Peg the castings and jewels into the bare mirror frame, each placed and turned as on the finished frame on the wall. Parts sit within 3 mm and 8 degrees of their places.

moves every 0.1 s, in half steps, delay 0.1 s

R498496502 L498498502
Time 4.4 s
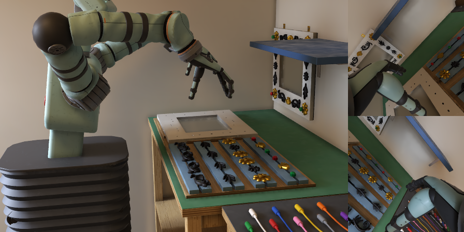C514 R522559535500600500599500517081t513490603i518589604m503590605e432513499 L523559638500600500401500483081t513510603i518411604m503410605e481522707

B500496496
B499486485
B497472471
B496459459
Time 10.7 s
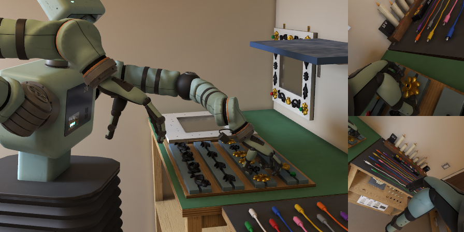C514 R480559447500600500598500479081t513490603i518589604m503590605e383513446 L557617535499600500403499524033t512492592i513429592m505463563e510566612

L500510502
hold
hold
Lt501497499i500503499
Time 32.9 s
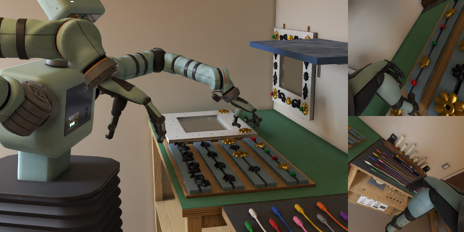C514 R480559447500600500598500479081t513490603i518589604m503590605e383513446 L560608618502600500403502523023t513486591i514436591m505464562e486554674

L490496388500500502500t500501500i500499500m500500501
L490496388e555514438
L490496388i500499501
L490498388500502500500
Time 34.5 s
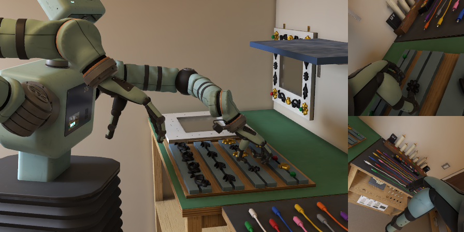C514 R480559447500600500598500479081t513490603i518589604m503590605e383513446 L555615552500600500403500524024t513486590i514436592m505464562e509565630

L500506502
L498516502500502500500
L497518504
L499514504
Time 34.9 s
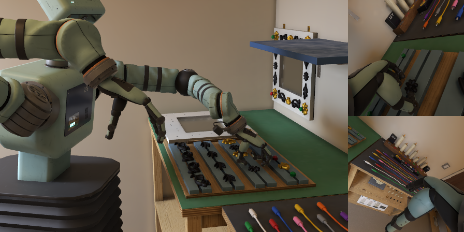C514 R480559447500600500598500479081t513490603i518589604m503590605e383513446 L555617552500600500403500524024t513486590i514436592m505464562e509566629

L500512502
L498512502
L496508501
hold
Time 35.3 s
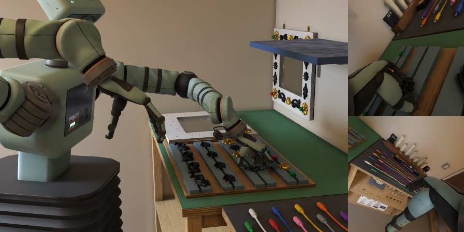C514 R480559447500600500598500479081t513490603i518589604m503590605e383513446 L555620552500600500403500524023t513486590i514436591m505464562e509568629

L498506502t501496500i501504501
hold
Li500504501
Li500504501
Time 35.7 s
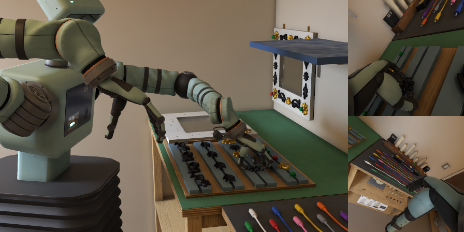C514 R480559447500600500598500479081t513490603i518589604m503590605e383513446 L555620552501600500403501524020t514483590i514437591m505464562e509568629

Li500504501
Lt500498501i500504501
Lt500497501i500504501
Lt500501500i500500501
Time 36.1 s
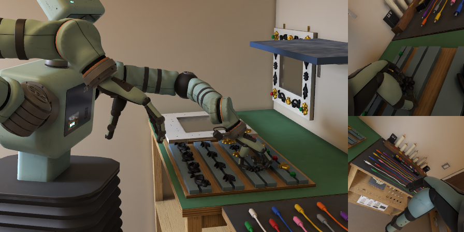C514 R480559447500600500598500479081t513490603i518589604m503590605e383513446 L555620552500600500403500524018t514482590i514440590m505464562e509568629

Lt500497499i500504499m500500499
Lt501494498i501506498m500500497
Li501507499
Lt501493499m500500497
L498502502i501508499m500500497
L498500502
